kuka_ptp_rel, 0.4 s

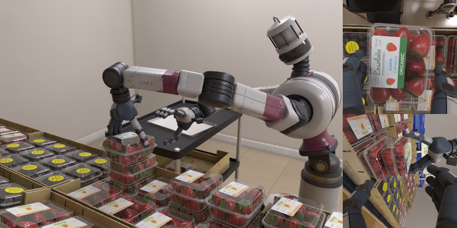R joints 100 -14 94 75 -150 -18 52, 560 408 1011, 26 95 -14, 7 13 99, 100, tips 0 -60 145, 23 58 147, 0 58 147, -23 58 147. L joints 158 57 32 55 -52 -96 -16, 589 580 1023, -1 -17 -99, -100 5 0, 126, tips 0 76 145, 23 -74 147, 0 -74 147, -23 -74 147. Torso joints 108. Camera -101 1340 1436, 53 -79 -30, -83 -56 -1

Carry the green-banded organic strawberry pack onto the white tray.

R: PTP_REL {A1 0.12, A2 -0.05, A3 -0.04, A4 -0.14, A5 0.12, A6 0.09, A7 0.01}
R: GRIP(100.1)
L: GRIP(121.8)
L: SET_thumb({thumb_x 0.0, thumb_y -4.6, thumb_z 0.1})
L: SET_index({index_x 0.0, index_y 5.9, index_z 0.2})
L: SET_middle({middle_x 0.0, middle_y 6.0, middle_z 0.2})
L: SET_ring({ring_x 0.0, ring_y 6.0, ring_z 0.2})
